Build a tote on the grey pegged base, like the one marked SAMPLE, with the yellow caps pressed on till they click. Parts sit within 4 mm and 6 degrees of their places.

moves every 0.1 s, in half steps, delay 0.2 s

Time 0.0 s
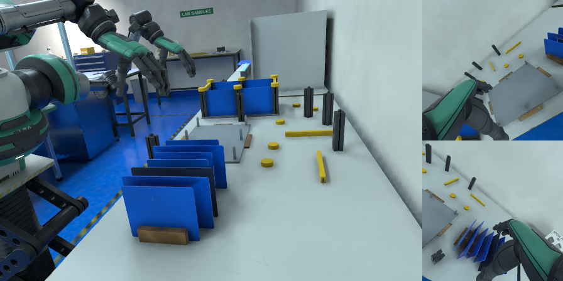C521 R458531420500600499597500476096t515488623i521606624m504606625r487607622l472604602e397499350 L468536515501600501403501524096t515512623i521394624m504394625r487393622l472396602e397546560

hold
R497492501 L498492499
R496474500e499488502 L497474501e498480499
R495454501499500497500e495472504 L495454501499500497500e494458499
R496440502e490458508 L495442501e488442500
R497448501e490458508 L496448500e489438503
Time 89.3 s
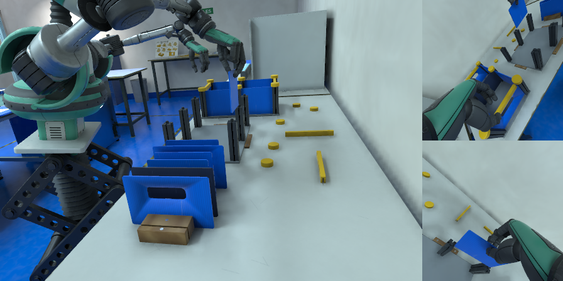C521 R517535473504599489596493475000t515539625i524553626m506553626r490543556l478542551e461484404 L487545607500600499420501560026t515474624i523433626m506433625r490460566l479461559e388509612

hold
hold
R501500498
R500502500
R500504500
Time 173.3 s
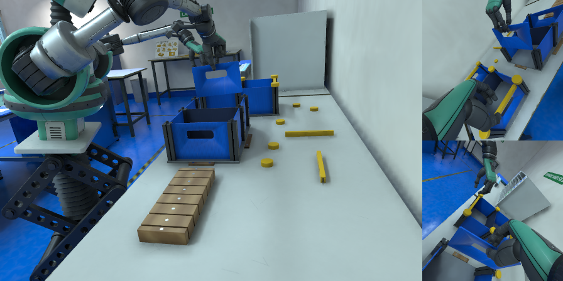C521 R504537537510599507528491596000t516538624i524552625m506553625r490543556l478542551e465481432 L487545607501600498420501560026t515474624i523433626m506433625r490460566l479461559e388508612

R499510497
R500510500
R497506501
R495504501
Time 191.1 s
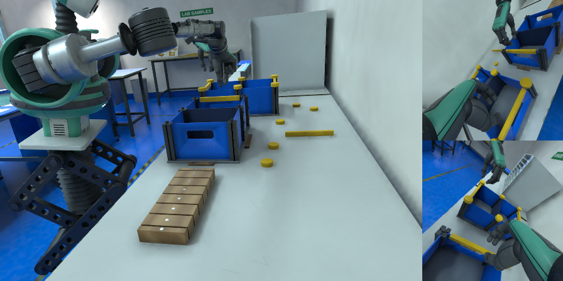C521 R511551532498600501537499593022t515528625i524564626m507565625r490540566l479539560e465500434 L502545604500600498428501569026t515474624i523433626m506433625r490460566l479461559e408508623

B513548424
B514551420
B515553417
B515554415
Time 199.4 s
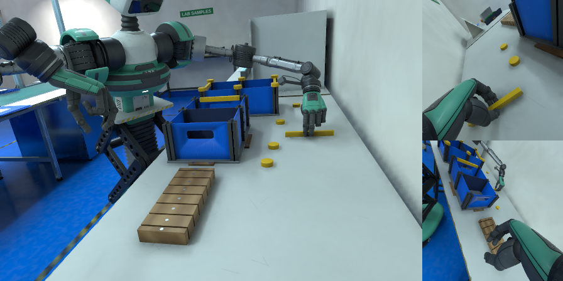C521 R432546408499600500592501540022t515528625i524564626m507565625r490540566l479539560e347512446 L579593490498600495520506598007t515464624i524442625m506442625r490460564l478461558e538533580

L488458497i498507497l501500498
L465430488r500500497l500500498
L440410480
L419398472499500497500r500499497l500500498e509456528
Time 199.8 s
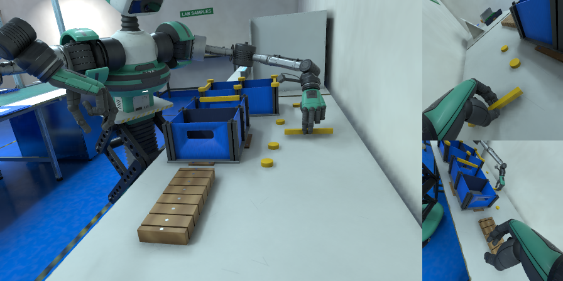C521 R432546408499600500592501540022t515528625i524564626m507565625r490540566l479539560e347512446 L577587490498600495520506598007t515464624i524442625m507442626r490460561l479460555e538530583

L408398471e507454523
L400400468499502497500i499507498r500499498l500499498
L397408466
L392424463r500499498
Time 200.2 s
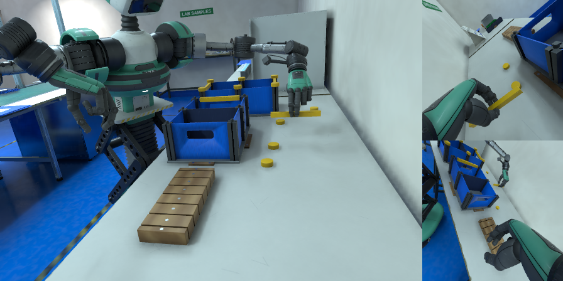C521 R432546408499600500592501540022t515528625i524564626m507565625r490540566l479539560e347513446 L561567484499600494520506598007t515464624i523442625m507442626r490459558l479460553e540522588

L381446461500502500500
L370470460e500478469
L365484457499502497500r499499499l500499499
L363492455
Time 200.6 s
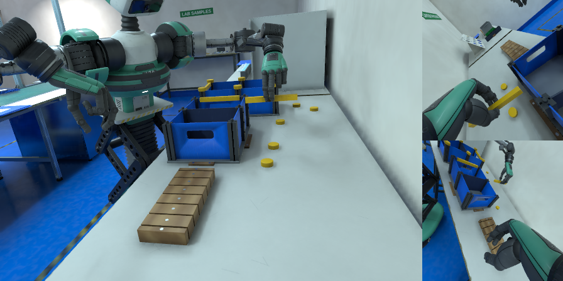C521 R432546408499600500592501540022t515528625i524564626m507565625r490540566l479539560e347512446 L538553476500600494522506597007t515464624i524442625m507442626r490458556l478459552e540517583

R500500500 L362494454
L363492455498500499500e487484425
L365494457499502497500e483480422
L382506464e480488428
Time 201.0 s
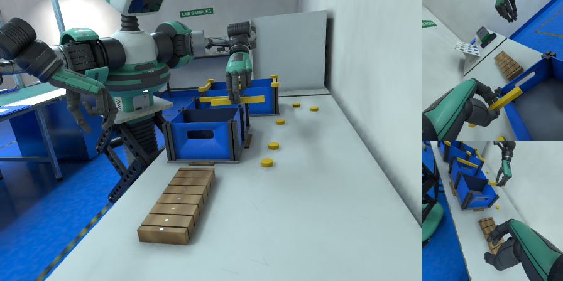C521 R432546408499600500592501540022t515528625i524564626m507565625r490540566l479539560e347512446 L510552467502600494523505597007t515464624i524442625m507442626r490457556l478458551e539514570

L407518472e480500439
L445524483498500499500
L475526492
L494518499
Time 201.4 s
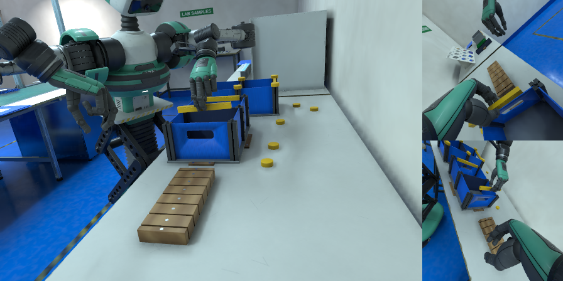C521 R432546408499600500592501540022t515528625i524564626m507565625r490540566l479539560e347512446 L488554459503600494523505597007t515464624i524442625m507442626r490457556l478458551e535513558

hold
hold
hold
hold
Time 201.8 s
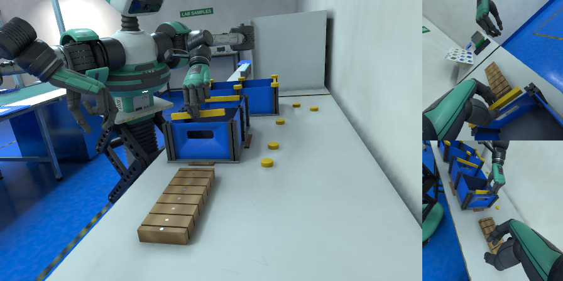C521 R432546408499600500592501540022t515528625i524564626m507565625r490540566l479539560e347512446 L486557459504600493523506597007t515464624i524442625m507442626r490457556l478458551e535514557

L499504502497504501500
L498510503494506499500
L498510503
hold
hold
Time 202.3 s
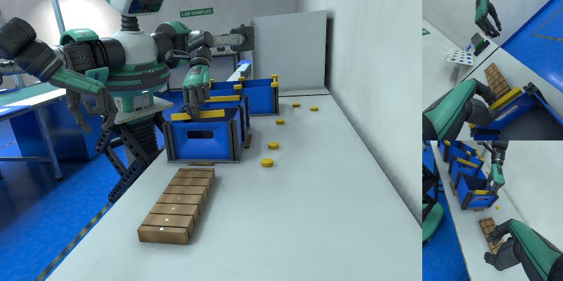C521 R432546408499600500592501540022t515528625i524564626m507565625r490540566l479539560e347512446 L486558459504600491526508596007t515464624i524442625m507442626r490457556l478458551e535515558

hold
L502500501503502499500
L502504501505502499500
L500506500
L500510500503500499500
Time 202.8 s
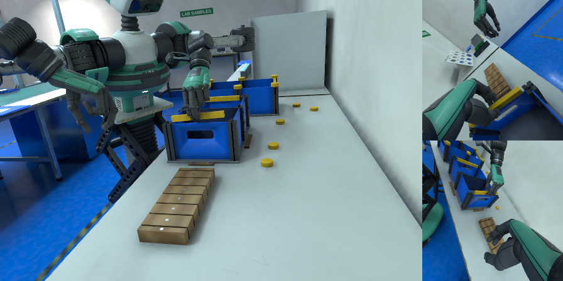C521 R432546408499600500592501540022t515528625i524564626m507565625r490540566l479539560e347512446 L486559459504600492527507596007t515464624i524442625m507442626r490457556l478458551e535515558

L500510500
L500512500
L500512500501500503500
L502512501
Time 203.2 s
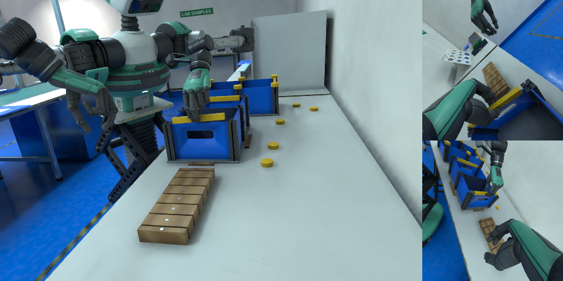C521 R432546408499600500592501540022t515528625i524564626m507565625r490540566l479539560e347512446 L486561459505600494527505596007t515464624i524442625m507442626r490457556l478458551e535516557

L502510501501500505500
L502510501501500505500
L503510499501500505500
L503510499500500504500
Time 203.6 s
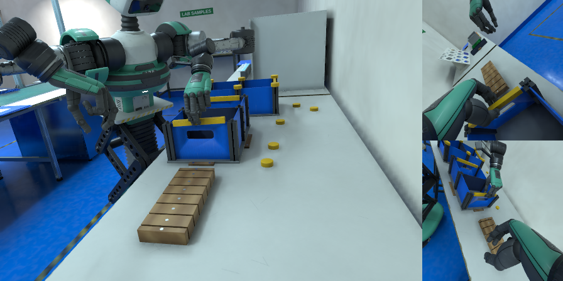C521 R432546408499600500592501540022t515528625i524564626m507565625r490540566l479539560e347512446 L486563459502600494527505596007t515464624i524442625m507442626r490457556l478458551e535517558

L500508500501500503500
hold
hold
hold
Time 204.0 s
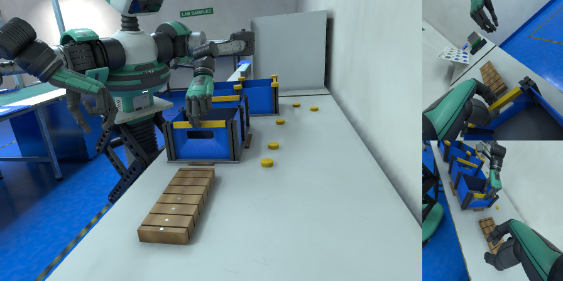C521 R432546408499600500592501540022t515528625i524564626m507565625r490540566l479539560e347512446 L487565459499600495527505596007t515464624i524442625m507442626r490457556l478458551e535519558

L500500500t501487496i499506498
Lt500494498i500503499m499503498
L500498500t500501500i500499500m500499500
L500496500t500501500
Lt500501500i500498500m500498500
Lt500502500i500498500m500498500
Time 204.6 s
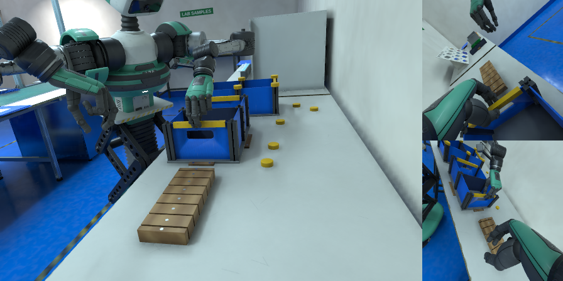C521 R432546408499600500592501540022t515528625i524564626m507565625r490540566l479539560e347512446 L486565459499600495527505596010t515466625i524440626m507441626r490457556l478458551e535518558

Lt500504500i500496500m500496500
Lt500505500i500495500m500495500r500500503l501502504
Li500497500r500501503l500501503
Lr500502507l501502506
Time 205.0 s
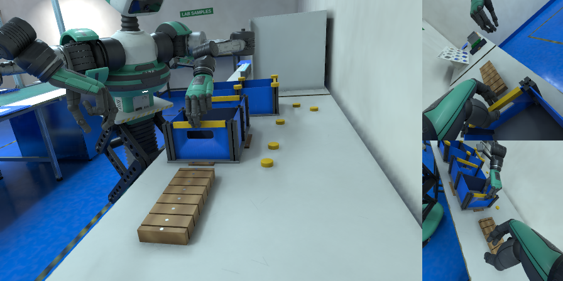C521 R432546408499600500592501540022t515528625i524564626m507565625r490540566l479539560e347512446 L487564459499600495527505596017t515469625i524437625m507437626r490458556l478458551e535518558

L502494501r500501504
L502478501l500500503
L511460497500496500500r500500502l500500502
L533448487502486501500r500500502e500470500
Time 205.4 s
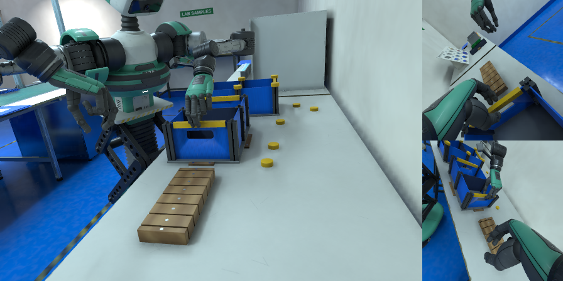C521 R432546408499600500592501540022t515528625i524564626m507565625r490540566l479539560e347512446 L487563459499600495527505596021t515471625i524435625m507435626r490459562l478460557e535518558

L564448475502476501500t500503500i500497500m500497500e500468500
L597464463504466500500t500509500i500491500m500491500r500500502l501500501e497476493
L618488454504460500500t500512500i500488500m500488500e496490488
L625506451504456500500e493496484
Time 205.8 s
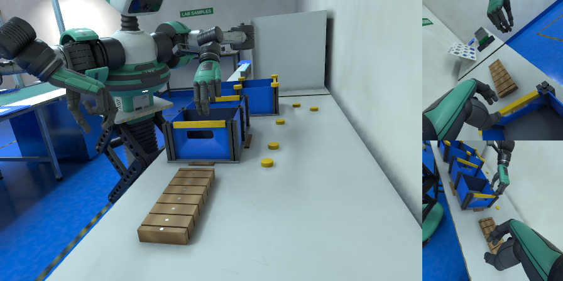C521 R432546408499600500592501540022t515528625i524564626m507565625r490540566l479539560e347512446 L499553455499600496512504599027t515474625i524432625m507432626r490459564l478460558e535512558

L616526455503458499500r500501501l500501501e490504478
L597556463503466499500
L576586471501472498500
L557610478501478498500
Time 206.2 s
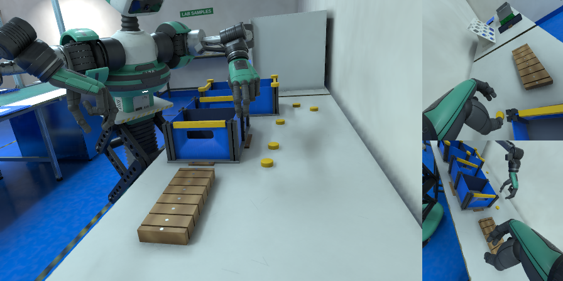C521 R432546408499600500592501540022t515528625i524564626m507565625r490540566l479539560e347512446 L522558446499600499484501599045t515483625i524423625m507423626r490460566l478461560e533513554

L544610485501484498500
L531588488500490500500e489534487
L516558493498494499500
L507526497
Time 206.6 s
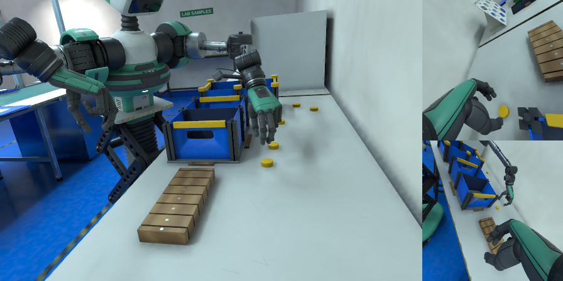C521 R432546408499600500592501540022t515528625i524564626m507565625r490540566l479539560e347512446 L532579442499600501472499596046t515484625i524423625m507423626r490460566l478461560e531522550

hold
hold
hold
hold
L501508498t500499500i500501500m500501500
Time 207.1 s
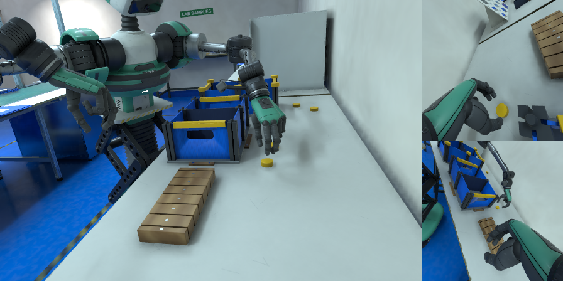C521 R432546408499600500592501540022t515528625i524564626m507565625r490540566l479539560e347512446 L533582442499600500471500596046t515484625i524423625m507423626r490460566l478461560e530523549

L501520498
L501536498500498500500
L501544498
L499544497
L501534498
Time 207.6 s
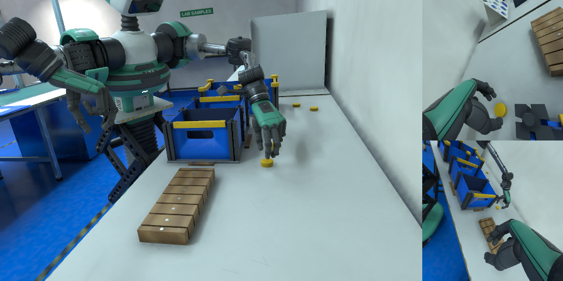C521 R432546408499600500592501540022t515528625i524564626m507565625r490540566l479539560e347512446 L533587441499600500470500595044t515483625i524424625m507423626r490460566l478461560e529527548

L500518500
L499506502
hold
hold
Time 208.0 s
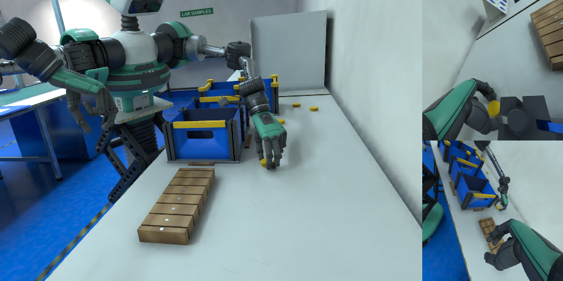C521 R432546408499600500592501540022t515528625i524564626m507565625r490540566l479539560e347512446 L533593441499600500470500595044t515483625i524424625m507424626r490460566l478461560e528529548

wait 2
Lt500495500i500505500m500506500
hold
Lt500495500i500505500
Lt500495500i500506500m500506500
Lm500505500
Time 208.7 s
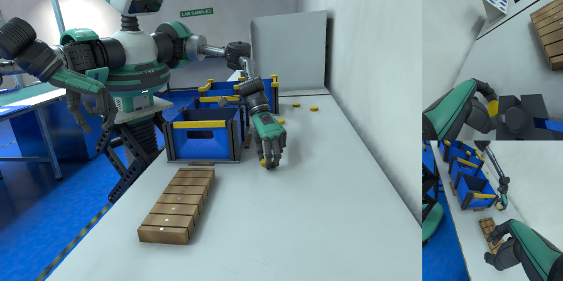C521 R432546408499600500592501540022t515528625i524564626m507565625r490540566l479539560e347512446 L533593441500600500470500595036t515479625i524428626m507428626r490460566l478461560e528529548

Lt500498500i500506500m500503500
Lt500500499i500506500m500500499
Lt500494499i500502500m500503499
Lt501488497i499503498m500505498r500499498l501499498
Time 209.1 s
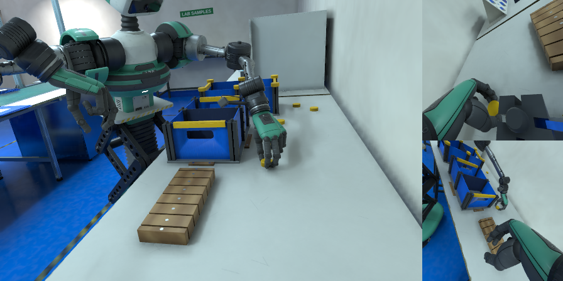C521 R432546408499600500592501540022t515528625i524564626m507565625r490540566l479539560e347512446 L533593441500600500470500595031t515478625i524433626m507430626r490460566l478461560e528529548

Lt501483496i499505498m499508498r500500497
L500490500t501488497i499504498m499506498l501499497
L500472500t501489498r500500497l501500497
L496440502r500500497e510468506
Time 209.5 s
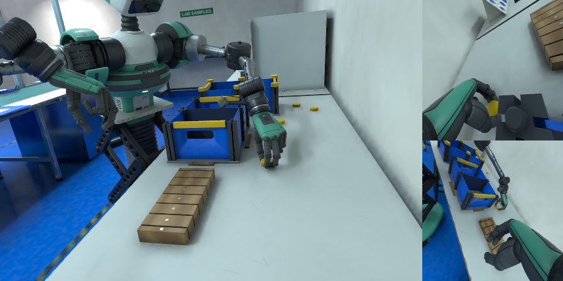C521 R432546408499600500592501540022t515528625i524564626m507565625r490540566l479539560e347512446 L533593441499600500470500595028t515476624i524434625m506431625r490460564l479461558e528529548

L487408506499496502500l500500498e514452511
L479384511500492500500i499505499r500500497l500500498e515444514
L470374515500490500500e512442514
L459380522502486501500t501487497m500507498r500499497l500499498e509442512
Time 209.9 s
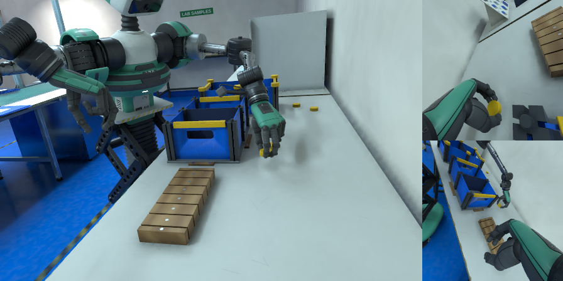C521 R432546408499600500592501540022t515528625i524564626m507565625r490540566l479539560e347512446 L532579442499600499468500595029t515476624i524434625m506431625r490460561l479460555e531521550

L443394529502482501500t501486497i499506499m500508498l500499498
L430428535502478501500t501485497r500499498l500499498
L426468537500476500500r500499498l500499498
L439500531500480500500m500508497
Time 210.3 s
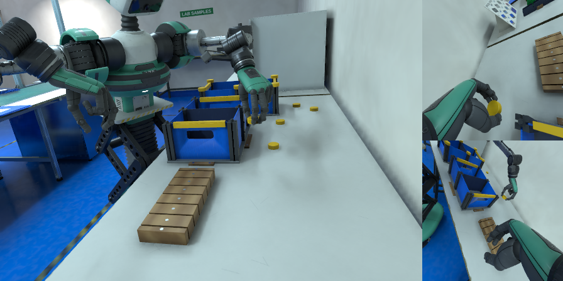C521 R432546408499600500592501540022t515528625i524564626m507565625r490540566l479539560e347512446 L522557447499600499458501591028t515476624i523434625m506431625r490459558l478460553e532510553

L463516520502488501500r500499499l500499499
L483516509502494501500
L493510503t500490498i500504499m500506498r499498499
hold
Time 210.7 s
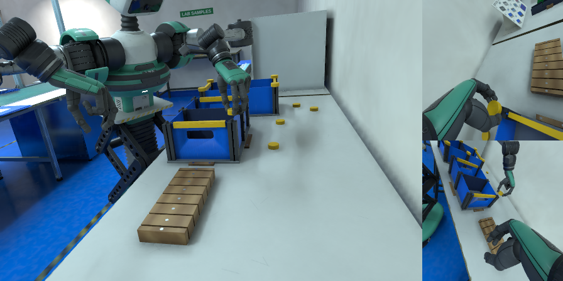C521 R432546408499600500592501540022t515528625i524564626m507565625r490540566l479539560e347512446 L512556452499600499448500585028t515476624i523434625m506431625r490458556l478458551e532510552

hold
hold
hold
L500502500
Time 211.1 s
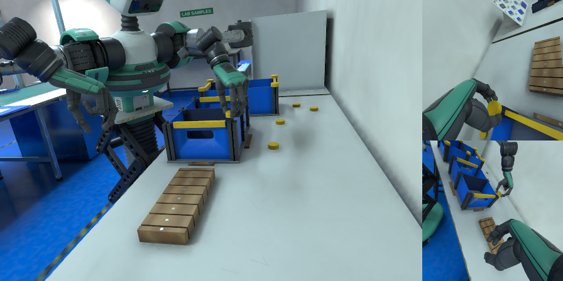C521 R432546408499600500592501540022t515528625i524564626m507565625r490540566l479539560e347512446 L511557452499600499447500585029t515476625i524434625m506431625r490457555l478458551e532510552

L498504499498500499500
L498508499
L498508499497500501500e500496500
L498510499e500498500
L500510500
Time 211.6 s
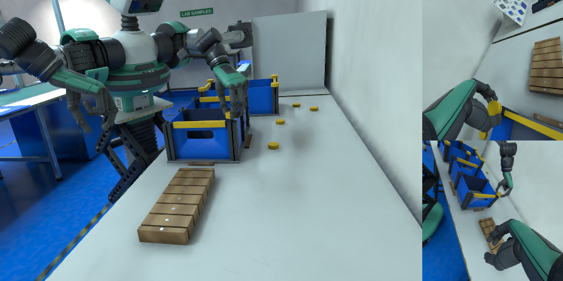C521 R432546408499600500592501540022t515528625i524564626m507565625r490540566l479539560e347512446 L511558452500600498447501585029t515476625i524434625m506431625r490457555l478458551e532511552

L499512502
L500508500
L500506500
hold
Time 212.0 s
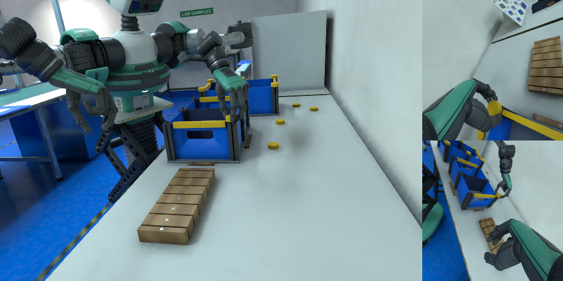C521 R432546408499600500592501540022t515528625i524564626m507565625r490540566l479539560e347512446 L511561452499600498447501585029t515476625i524434625m506431625r490457555l478458551e532511552

hold
Lt500488497i499505499m501507498
Lt500486497
L500500500t500493499i499503500m500504499
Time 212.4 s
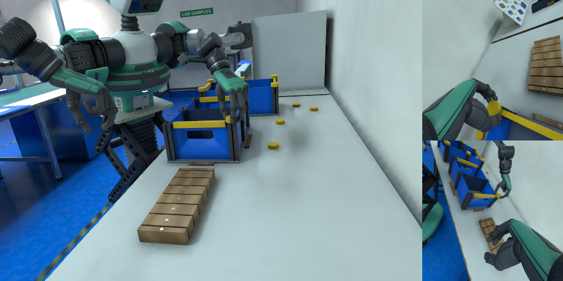C521 R432546408499600500592501540022t515528625i524564626m507565625r490540566l479539560e347512446 L511561452499600498447501585028t515476625i524434625m506431625r490457555l478458551e532511552

L500498500t501500500i500499500m499500500
Lt500501500m499499500
Lt501502500i500498500m500498500
Lt500502500i500498500m500498500
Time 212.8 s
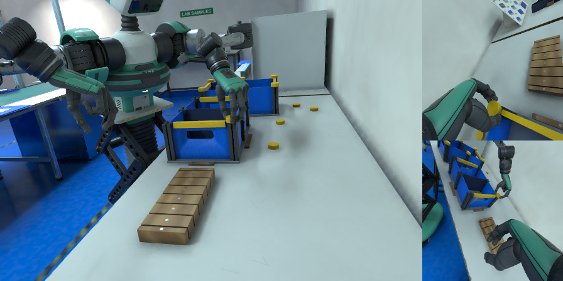C521 R432546408499600500592501540022t515528625i524564626m507565625r490540566l479539560e347512446 L511561452499600498447501585030t515477625i524433626m506430626r490457555l478458551e532511552

Li500497500m500498500
hold
Li500497500r500502504l500501503
L500494500t500504500i500494500m500496500
L500486500t500505500i500493500m500495500r500502507l501502506
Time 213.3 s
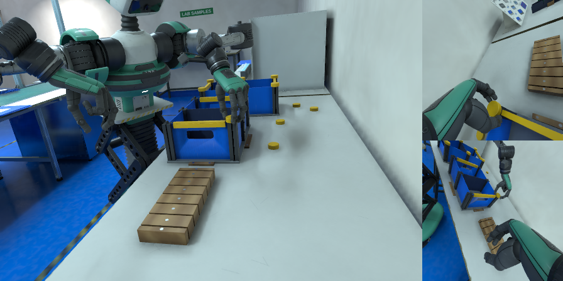C521 R432546408499600500592501540022t515528625i524564626m507565625r490540566l479539560e347512446 L511561452499600498447501585035t515479625i524430625m506428626r490457556l478458551e532511552

L503476499498500499500r500500504l501501503
L506470494497500498500r500500503l500500503
L513472487494500494500r500500502l500500502
L520482475491500492500r500500502
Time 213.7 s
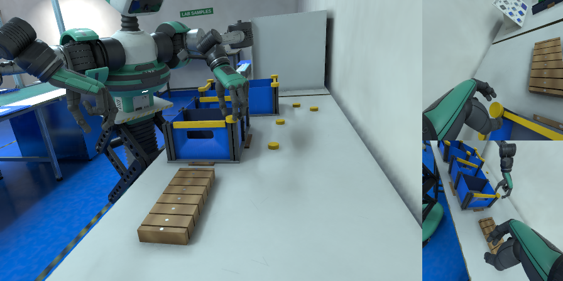C521 R432546408499600500592501540022t515528625i524564626m507565625r490540566l479539560e347512446 L512557451500600497447503585046t515484625i524423626m506423626r490459562l478460556e532510553

L521496473489500491500r500500502
L516510481491500495500r500500502l501500501
L508518491
L504522498498500499500
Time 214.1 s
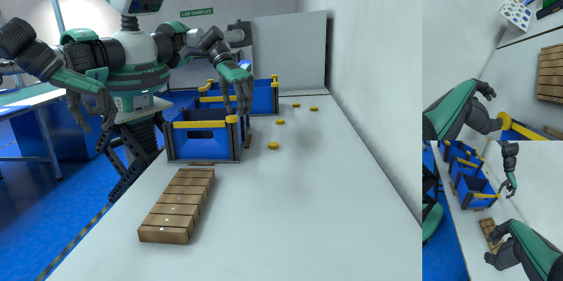C521 R432546408499600500592501540022t515528625i524564626m507565625r490540566l479539560e347512446 L515555446505599491448510585046t515484625i524423626m506423626r490459565l478460558e532510551

L500522500r500501501l500501501
L502526501t501499500
L503528499
L503528499l501500500
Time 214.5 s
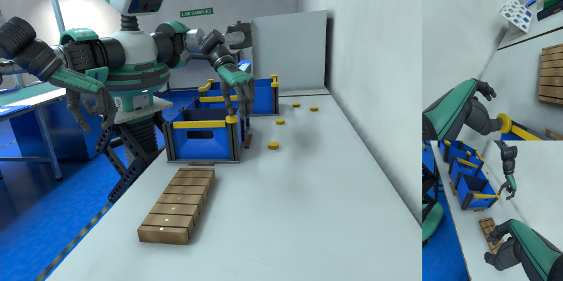C521 R431546408499600500592501540022t515528625i524564626m507565625r490540566l479539560e347512446 L515557446505599490448511585046t514484624i524423626m506423626r490460566l478461559e532511551

hold
hold
L503528499
L503530499e502504501
L503532499
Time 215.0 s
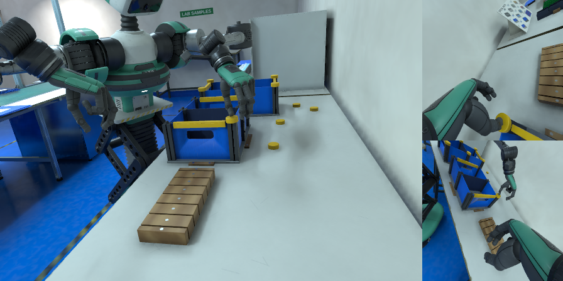C521 R432546408499600500592501540022t515528625i524564626m507565625r490540566l479539560e347512446 L515557446504599490448511585046t515484624i524423626m506423626r490460566l479461559e532512551

hold
hold
Lt502500501
L503528499
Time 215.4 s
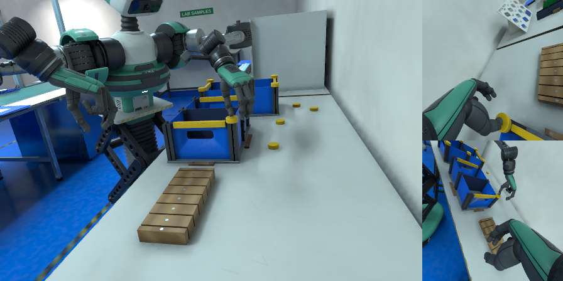C521 R432546408499600500592501540022t515528625i524564626m507565625r490540566l479539560e347513446 L515557446504599491448510585045t514483624i524423626m506423626r490460566l479461559e532511551

L504514500
L507496504t502500502
L524476519500500500500
L541466536502500501500t500500501
L562492556503500502500t499500499e525496559
L570534565505500503500e526510569
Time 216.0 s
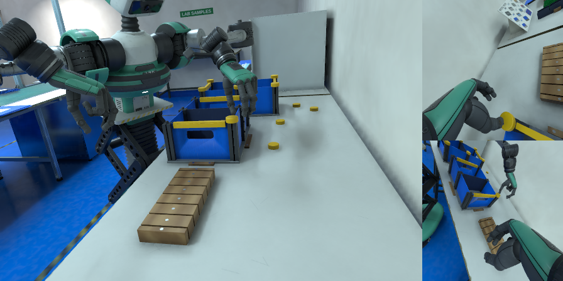C521 R432546407499600500592501540022t515528625i524564626m507565625r490540566l479539560e347513446 L520553450504600492448509585046t516483626i524423626m506423626r490460566l479461559e534510555

L576574564507500504500
L570594558507500504500
L565602555505500503500
L558594551505500503500
